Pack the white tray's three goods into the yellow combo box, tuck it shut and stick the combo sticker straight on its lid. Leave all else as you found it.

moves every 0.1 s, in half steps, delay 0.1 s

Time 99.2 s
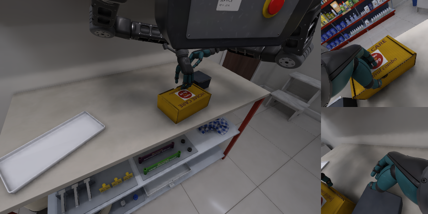C541 R552598456457562435423513563016t515531624i521563625m504562625r488563621e646553403 L530601409489599498452497588043t515482624i521424626m504424626r487424621e442535414

Rt500474500i500525500m500525500r500521501 L489446510482500487500t500513500
Rt500480500r500515501 L484424519475500480500
Rm500510500r500513500 L482412522471500478500
Rt500497500m500503500r500507499 L482410526468500476500
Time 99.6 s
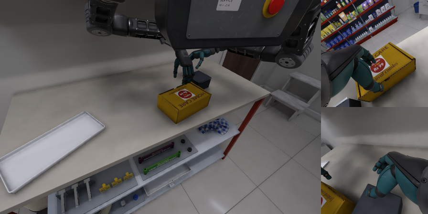C541 R552598456457562435423513563064t515507624i521587625m504586625r488583622e646553403 L528591411497599487452510587069t515495625i522412626m504411626r487410621e438533413

L481418528467500478500
L483438525470500480500
L487458518475500483500
L495478509486500489500
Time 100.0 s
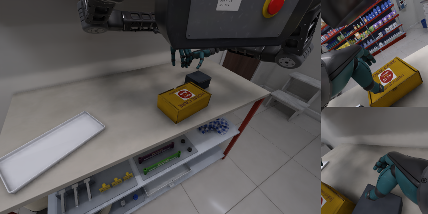C541 R552598456457562435423512563070t515504624i521589625m504589625r487590622e646553403 L525574415513593466456536582070t515496624i522411626m504410626r487410621e435531411

hold
L500500500
hold
hold
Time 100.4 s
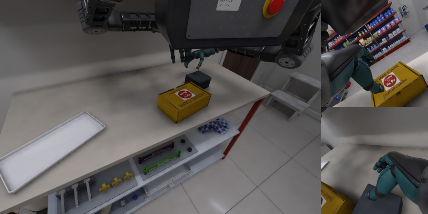C541 R552598456457562435423513563070t515504624i521589625m504589625r487590622e646553403 L524571416517590460458543580070t515496624i522411626m504410626r487410621e434532411

hold
hold
hold
hold
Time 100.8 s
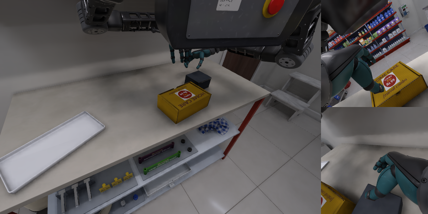C541 R552598456457562435423513563070t515504624i521589625m504589625r487590622e646553403 L524572416517590460458543580070t515496624i522411626m504410626r487410621e434532411

hold
hold
hold
hold
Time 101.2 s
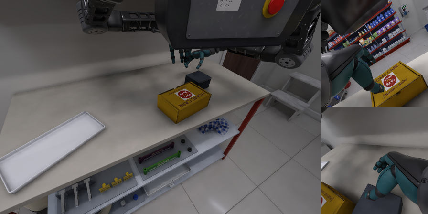C541 R552598456457562435423513563070t515504624i521589625m504589625r487590622e646553403 L524572416517590460458543580070t515496624i522411626m504410626r487410621e434532411

done
